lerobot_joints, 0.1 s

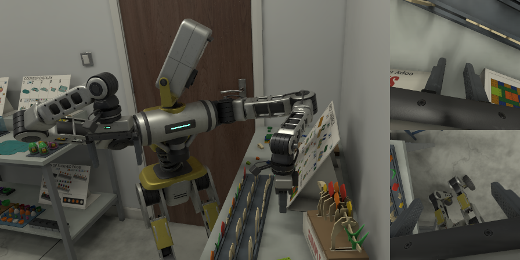R joints 137 58 -100 109 -57 110 -101, 340 -259 298, 0 0 -100, -41 -91 0, 110. L joints 101 45 -105 102 97 -82 113, 448 196 67, 0 0 -100, -84 54 0, 30. Torso joints 321. Base. Camera 1150 -319 651, -88 32 -34, 37 92 -10
{"right_j1.pos": 137.0, "right_j2.pos": 58.5, "right_j3.pos": -100.3, "right_j4.pos": 109.0, "right_j5.pos": -56.5, "right_j6.pos": 110.0, "right_j7.pos": -101.5, "right_grip.pos": 100, "left_j1.pos": 101.3, "left_j2.pos": 45.3, "left_j3.pos": -104.6, "left_j4.pos": 102.1, "left_j5.pos": 96.6, "left_j6.pos": -82.1, "left_j7.pos": 112.9, "left_grip.pos": 27, "t1.pos": 320.7, "forward.pos": 0.0, "left.pos": 0.0, "turn_left.pos": 0.0}

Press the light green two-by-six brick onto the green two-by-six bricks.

{"right_j1.pos": 137.0, "right_j2.pos": 58.5, "right_j3.pos": -100.3, "right_j4.pos": 108.9, "right_j5.pos": -56.5, "right_j6.pos": 110.0, "right_j7.pos": -101.5, "right_grip.pos": 100, "left_j1.pos": 99.2, "left_j2.pos": 34.7, "left_j3.pos": -103.3, "left_j4.pos": 89.0, "left_j5.pos": 97.4, "left_j6.pos": -82.3, "left_j7.pos": 117.9, "left_grip.pos": 27, "t1.pos": 320.7, "forward.pos": 0.1, "left.pos": 0.0, "turn_left.pos": 0.0}
